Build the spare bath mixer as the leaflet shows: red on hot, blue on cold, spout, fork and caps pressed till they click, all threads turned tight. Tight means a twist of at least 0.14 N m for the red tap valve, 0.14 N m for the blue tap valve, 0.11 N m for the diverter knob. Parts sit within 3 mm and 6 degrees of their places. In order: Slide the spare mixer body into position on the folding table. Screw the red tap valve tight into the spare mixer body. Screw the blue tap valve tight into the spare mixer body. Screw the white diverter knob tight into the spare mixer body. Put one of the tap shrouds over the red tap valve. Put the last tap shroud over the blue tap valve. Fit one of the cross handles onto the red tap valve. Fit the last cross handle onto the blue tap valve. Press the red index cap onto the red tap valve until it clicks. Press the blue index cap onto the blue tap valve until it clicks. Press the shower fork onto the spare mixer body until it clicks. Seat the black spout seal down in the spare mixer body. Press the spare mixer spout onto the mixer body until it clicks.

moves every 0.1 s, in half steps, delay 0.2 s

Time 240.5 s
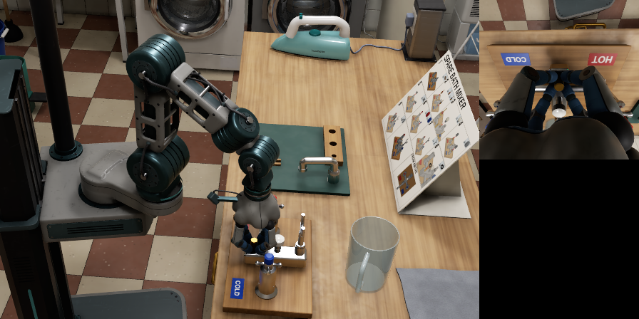C540 R518789522501600500576500565015t500483657i518500657m500517657r482500658e463684548

Ri500500501m500502501
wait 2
R500508500
R500496500t500492501i507500501m500508500r494500499
R500480500t500490501i509500501m500510500r492500499
R500464500t500494500m500506500r494500499
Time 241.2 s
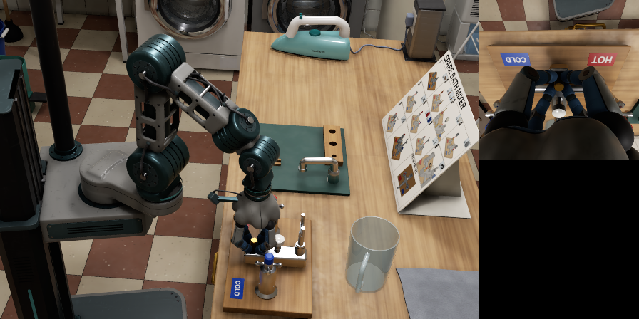C540 R518789522500600500576500565017t500482658i517500658m500518658r482500658e463684548

R503448505499500498500t500488499i514500499m500513499r486500500
R507436511497500495500
R518424524494500486500
R530420540489500476500m500503500
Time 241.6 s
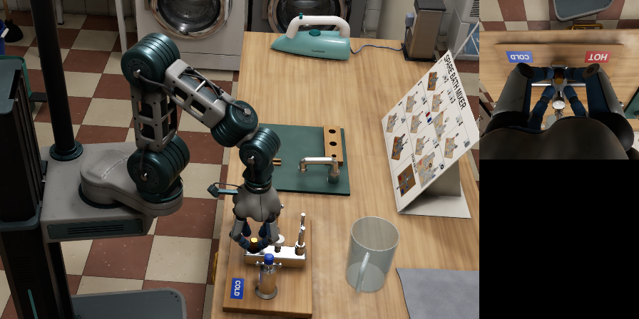C540 R518780523501600500576499565042t500469658i530500658m500530657r471500657e457684552

R541426558487500467500i501500500r499500500
R548442569488500463500
R556460577493498460500
R564474586497498461500
